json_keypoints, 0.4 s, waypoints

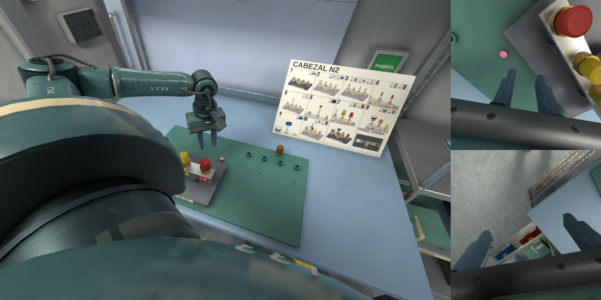R 358 -214 330, 0 0 -100, 0 100 0, 110. L 356 440 113, -1 0 -100, -91 40 2, 31. Base. Head 47 46. Camera 84 59 558, 47 51 -72, 73 -68 0
{"right": {"points": [357.5, -213.6, 450.2, 357.6, -278.6, 330.2, 357.6, -148.6, 330.3]}, "left": {"points": [357.5, 439.2, 232.9, 332.5, 450.1, 113.3, 379.0, 429.6, 112.5]}, "base": [0.0, 0.0, 0.000], "head": [0.823, 0.799]}

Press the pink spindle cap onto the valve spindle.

{"right": {"points": [357.6, -213.8, 450.1, 357.6, -278.7, 330.1, 357.6, -148.7, 330.2]}, "left": {"points": [399.4, 416.3, 168.6, 376.5, 430.8, 49.0, 419.7, 403.9, 48.3]}, "base": [0.1, 0.0, 0.000]}
